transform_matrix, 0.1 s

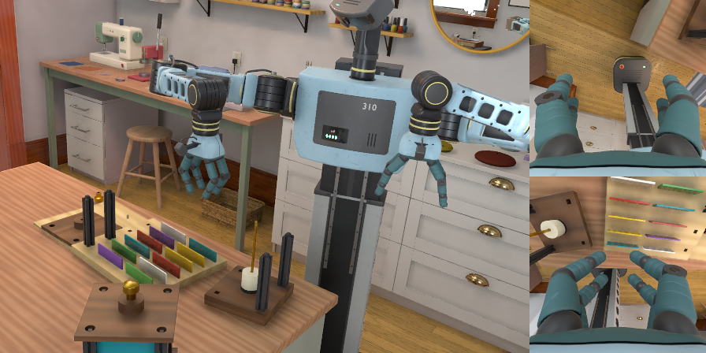R 402 -288 208, 1 1 -100, -32 -95 -1, 29, tips 18 -23 131, 19 23 131, -19 22 131, -19 -23 131. L 370 169 277, 0 0 -100, 0 -100 0, 112, tips 19 66 131, 19 -66 131, -19 -66 131, -19 66 131. Base. Camera 1513 147 712, -90 -24 -36, -28 96 8
right matrix: 0.949 -0.316 0.005 0.402 -0.316 -0.949 0.011 -0.288 0.001 -0.013 -1.000 0.208; gripper: 0.029; thumb: 0.018 -0.023 0.131; index: 0.019 0.023 0.131; middle: -0.019 0.022 0.131; ring: -0.019 -0.023 0.131
left matrix: 1.000 0.000 -0.002 0.370 0.000 -1.000 0.000 0.169 -0.002 0.000 -1.000 0.277; gripper: 0.112; thumb: 0.019 0.066 0.131; index: 0.019 -0.066 0.131; middle: -0.019 -0.066 0.131; ring: -0.019 0.066 0.131
base: 0.000 0.000 0.000

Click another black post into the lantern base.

right matrix: 0.934 -0.357 -0.001 0.396 -0.357 -0.934 0.006 -0.354 -0.003 -0.005 -1.000 0.205; thumb: 0.018 -0.022 0.131
left matrix: 1.000 0.000 -0.001 0.370 0.000 -1.000 0.001 0.169 -0.001 -0.001 -1.000 0.277
